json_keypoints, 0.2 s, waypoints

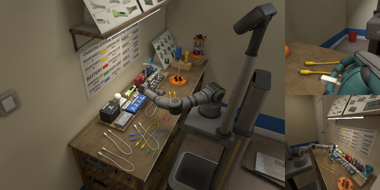R 454 -99 62, 14 -73 -67, -98 -19 0, 0, tips 14 30 90, 16 47 92, 5 38 53. Base. Camera -20 1101 1002, 38 -71 -60, -88 -47 0
{"arm": {"points": [437.0, -11.3, 142.2, 463.5, -97.1, 62.1, 443.9, -100.8, 62.1], "thumb": [14.2, 29.9, 90.2], "index": [16.2, 46.9, 92.3], "middle": [5.2, 37.9, 52.6]}, "base": [0.0, 0.0, 0.000]}

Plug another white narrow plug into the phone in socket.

{"arm": {"points": [432.8, -4.0, 166.0, 459.8, -89.8, 85.9, 439.4, -93.6, 85.8], "thumb": [16.2, 41.0, 84.2], "index": [18.2, 35.9, 85.2], "middle": [5.2, 37.9, 52.5]}, "base": [0.0, 0.4, 0.000]}
